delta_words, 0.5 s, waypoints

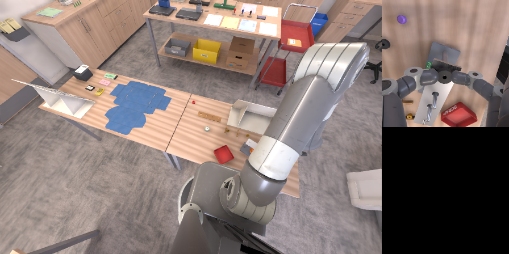R 514 807 229, -1 100 0, -37 0 -93, 18, tips 0 -23 157, 30 114 166, 0 19 158, -30 115 165. Base. Camera 1723, 0 88 48, 100 0 0

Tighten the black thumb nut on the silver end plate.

R away 1 cw 60 close 13t500500500i500497502m500499500r500496503 B500500500
